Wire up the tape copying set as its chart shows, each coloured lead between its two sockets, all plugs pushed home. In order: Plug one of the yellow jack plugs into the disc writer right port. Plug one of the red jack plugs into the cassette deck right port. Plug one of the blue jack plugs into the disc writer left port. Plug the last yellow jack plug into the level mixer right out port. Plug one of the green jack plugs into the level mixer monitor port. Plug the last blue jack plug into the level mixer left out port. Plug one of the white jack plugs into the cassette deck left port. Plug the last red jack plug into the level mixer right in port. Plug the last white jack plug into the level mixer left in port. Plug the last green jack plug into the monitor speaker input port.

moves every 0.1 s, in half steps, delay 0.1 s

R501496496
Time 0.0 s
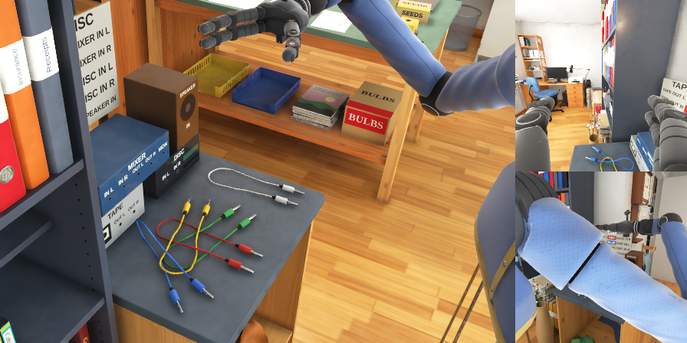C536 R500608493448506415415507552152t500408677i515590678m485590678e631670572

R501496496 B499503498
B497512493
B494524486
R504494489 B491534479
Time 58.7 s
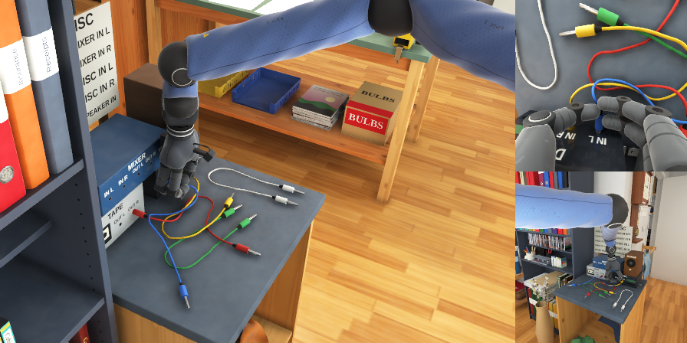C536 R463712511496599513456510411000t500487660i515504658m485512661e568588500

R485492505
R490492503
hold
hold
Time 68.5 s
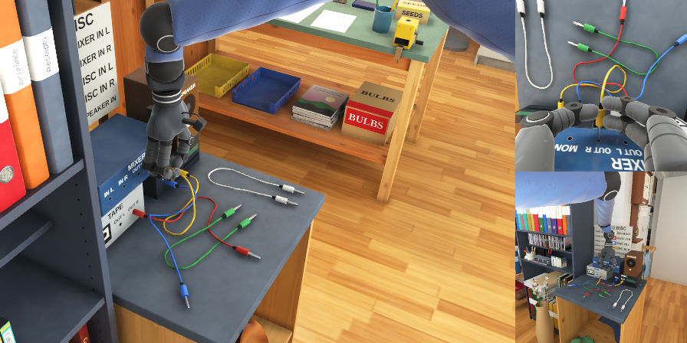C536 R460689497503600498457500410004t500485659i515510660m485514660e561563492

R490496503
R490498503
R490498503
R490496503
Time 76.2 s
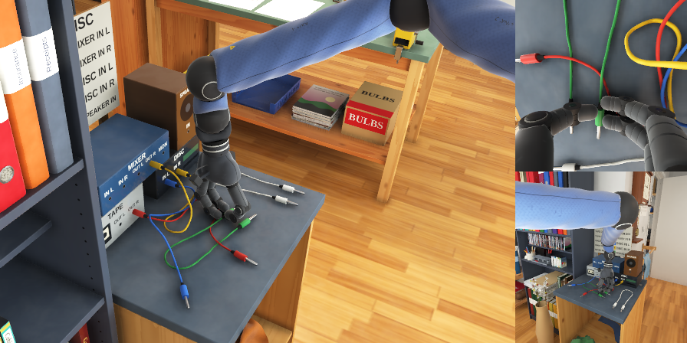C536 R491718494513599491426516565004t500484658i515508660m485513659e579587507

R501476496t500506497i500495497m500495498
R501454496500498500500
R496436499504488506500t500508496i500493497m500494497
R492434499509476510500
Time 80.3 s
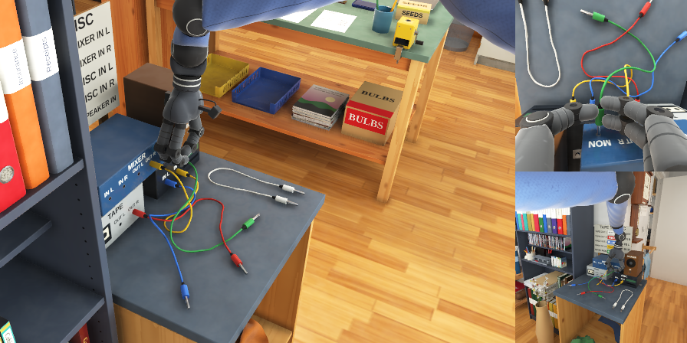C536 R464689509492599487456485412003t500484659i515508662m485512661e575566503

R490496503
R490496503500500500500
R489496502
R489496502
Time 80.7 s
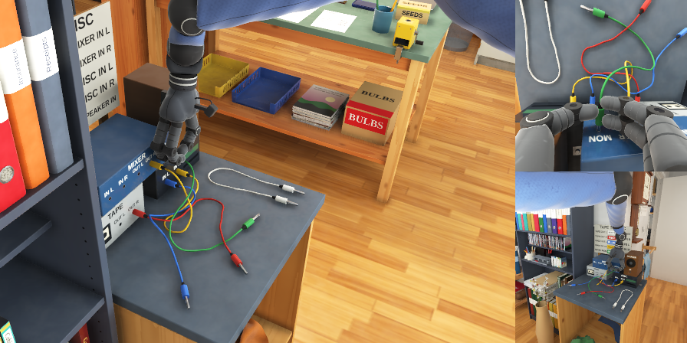C536 R462689510492599487456485412003t500484659i515508662m485513661e573567501

R488496504
R485496505
R483496506
R485496505
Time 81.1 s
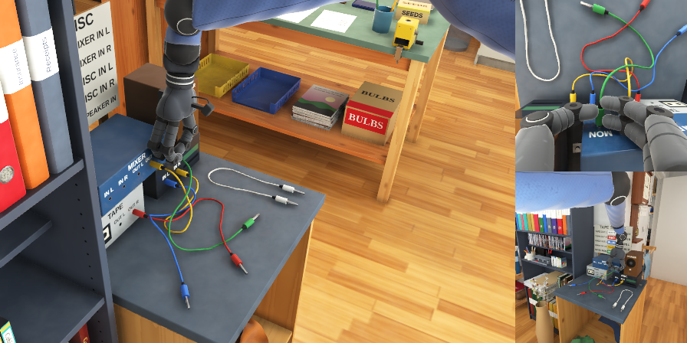C536 R460689510492599487456485412003t500484659i515508662m485512661e571567500

R488494504
R488494504
hold
hold
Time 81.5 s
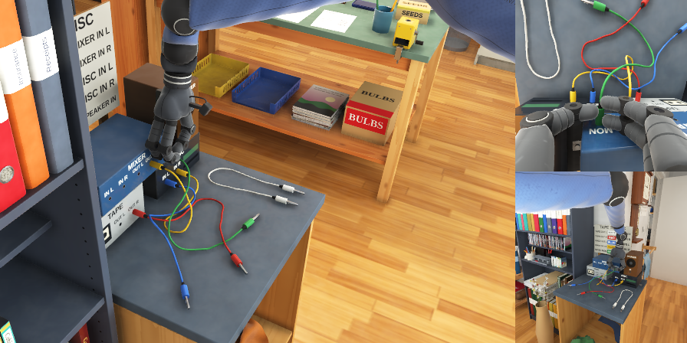C536 R459689511492599487456485412003t500484659i515508662m485512661e569568499

R496496500t500516490i500487491m500487492
R501496496t500509494i500496495m500494496
R502498494t500499498i500506497m500503498
R505494493500500500500t500495499i500511498m500506499
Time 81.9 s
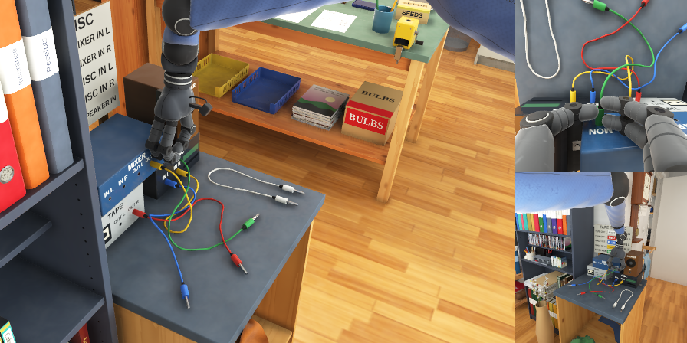C536 R459689511492599487456485412004t500484659i515509660m485513660e570568500

R518478488505498504500t500494500i500511500m500507500
R530462479511496511500t500497501i500506501
R529466469519486516500t500497501i500504501m500504501
R518482460526474515500t500498500
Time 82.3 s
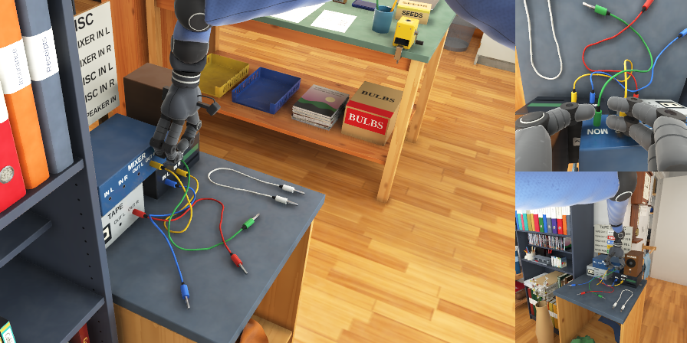C536 R463684507484599495462490408018t500479659i515519660m485520660e581562506

R509494456527466513500m500501500
R504498457527464513500
R507502454525462512500e521506512
R511502451524460509500e520518514
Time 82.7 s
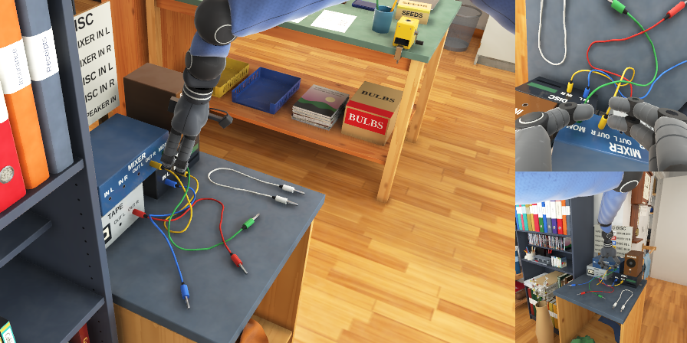C536 R464684498474596511489508401021t500478658i515521660m485521660e586559508

R513506451525456508500e518530515
R510508448526454506500e511524511
R509514443525452503500e501510503
R509516439523450502500e494502498
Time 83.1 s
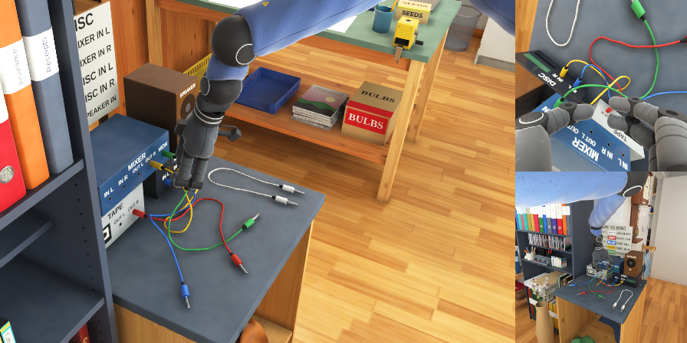C536 R466686487465592518522527406021t500478658i515521660m485521660e588562509

R510516437520450497500e488496493
R510516435519450495500e482502491
R512520432518448492500e487528499
R514522432519446490500e484530498
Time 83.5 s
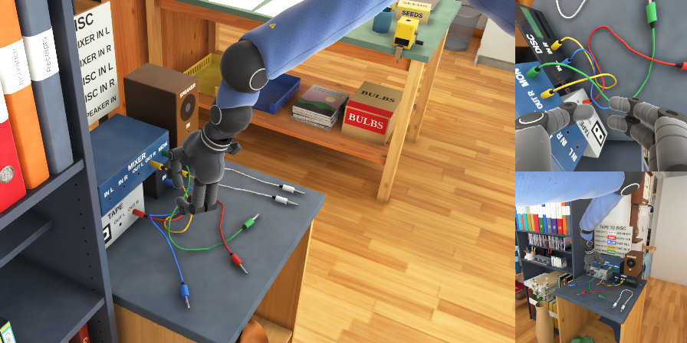C536 R468691473461590518557539428021t500478658i515521660m485521660e585563508

R511524433518448488500e471510486
R509522433514450486500e463500479
R508522435508450484500e462498476
R508522441505452481500e462502476
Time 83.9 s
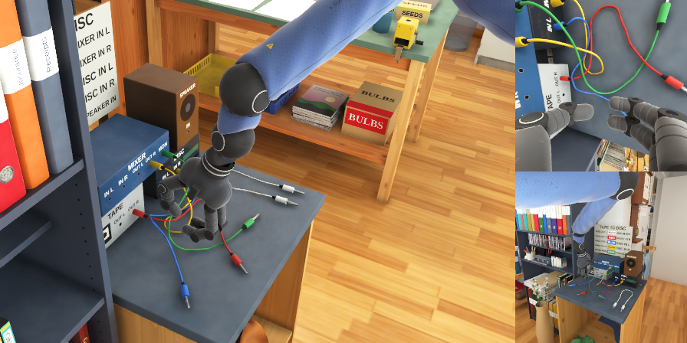C536 R470696460463592514581539457021t500478658i515521660m485521660e580563505

R507522445504454478500e467528485
R506522446502456477500e463536484
R507524455499460476500
R504520457497462475500
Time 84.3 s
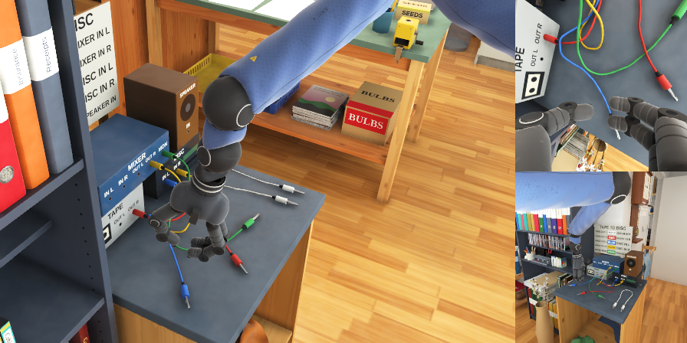C536 R472703447477597505597523493021t500478658i515521660m485521660e569566499

R503520458497464475500
R502518462495468474500
R503520469496472477500
R501520477498480482500
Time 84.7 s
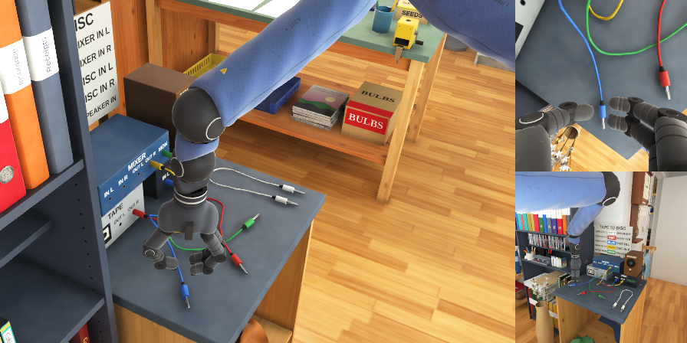C536 R473708439495600498598505518021t500477658i515521660m485521660e558567490

R501518486500488489500
R503518493
R503510497
hold
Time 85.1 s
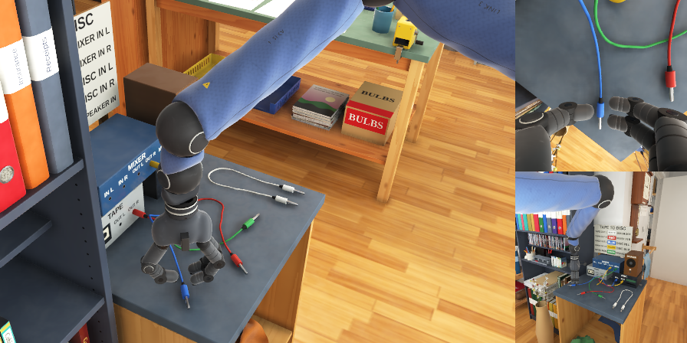C536 R474712438500600498597500524021t500477658i515521660m485521660e554570487

hold
R501512496500496500500
R501526496500494500500
R501530496500494500500
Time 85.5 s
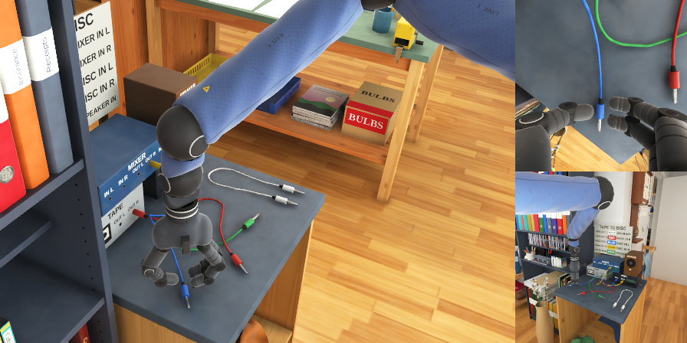C536 R474715437501600498597500526021t500477658i515521660m485521660e553572487

R501522496
R503512497
hold
R501496498
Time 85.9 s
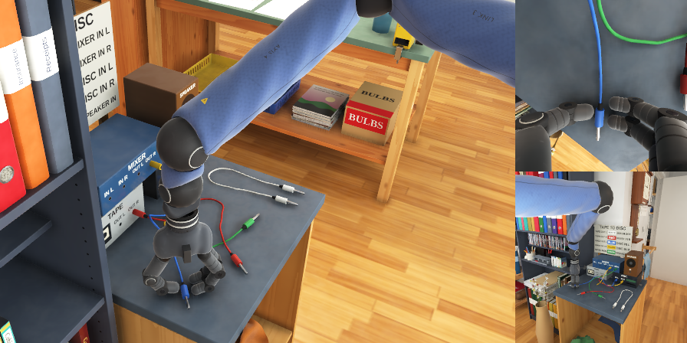C536 R474719437501600498596500527021t500477658i515521660m485521660e553574487

Rt500505500i500496500m500496500
Rt500506500i500495500m500495500
Ri500495500m500495500
Rt500503500i500495500m500495500
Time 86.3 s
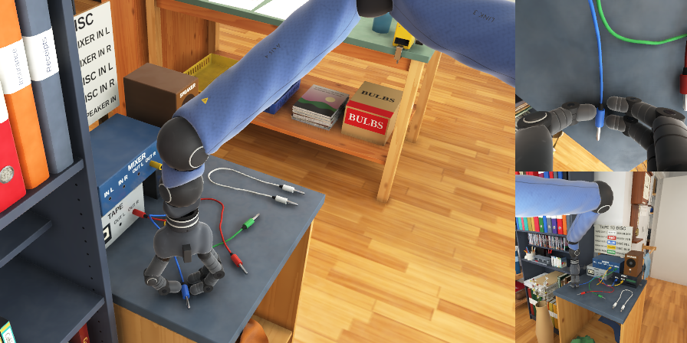C536 R474719437500600498596500527011t500483658i515516660m485516660e553574487

Rt500503500i500495500m500495500
Rt500499500i500495500m500499500
Rt500498500i500495500m500501500
Rt500503498i500497498m500497498
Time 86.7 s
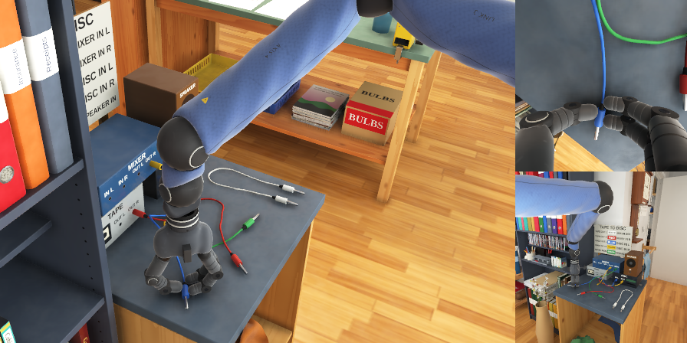C536 R474719437500600498596500527008t500482659i515512661m485514660e553574487

Rt500510495i500494496m500492496
Rt500515492i500490494m500487494
Rt500515491i500489493m500487493
hold
